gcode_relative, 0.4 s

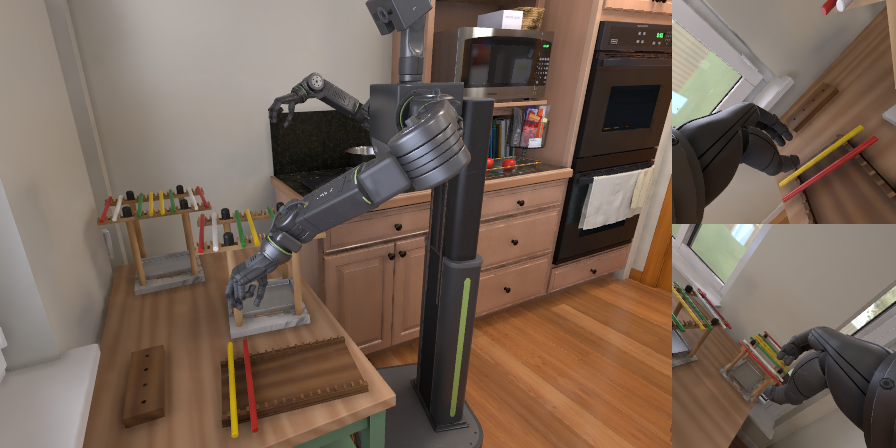R 392 -390 491, 34 18 -92, 81 44 39, 38, tips 12 13 105, 20 64 106, 5 65 106, -8 34 56, -18 33 50. L 498 330 199, 9 1 -100, -99 -13 -9, 21, tips 13 -23 105, 19 -56 106, 5 -56 105, -8 -34 55, -18 -33 50. Base. Camera 423 1023 614, -15 -93 -35, -99 17 -2

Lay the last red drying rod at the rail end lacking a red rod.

T1 G91 G1 X0.0 Y0.0 Z0.0 A0.0 B0.0 C0.0 S38.4
T2 G91 G1 X6.2 Y16.6 Z-87.1 A0.3 B-2.8 C0.0 S21.3
